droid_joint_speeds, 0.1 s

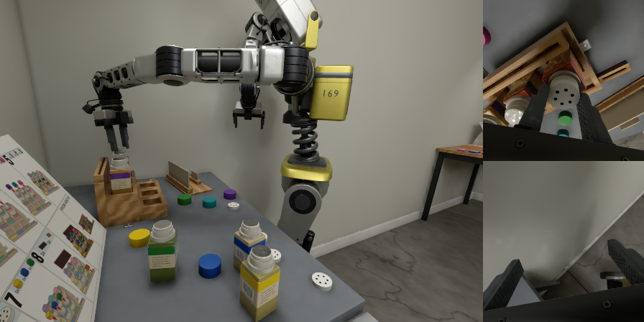R joints 142 -8 -132 135 -60 67 0, 252 -165 252, 13 -64 -76, -98 -19 0, 110. L joints 89 20 -102 35 102 -89 14, 588 254 190, -13 0 -99, 0 -100 0, 37. Torso joints 488. Base. Camera -20 835 344, 28 -93 -25, -95 -30 4

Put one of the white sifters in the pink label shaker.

[0.02, 0.00, 0.02, 0.03, 0.00, -0.01, 0.03, 0.00, 0.12, 0.10, 0.03, 0.22, -0.02, -0.08, 0.12, 0.75, 0.000, 0.000, 0.000, 0.00]
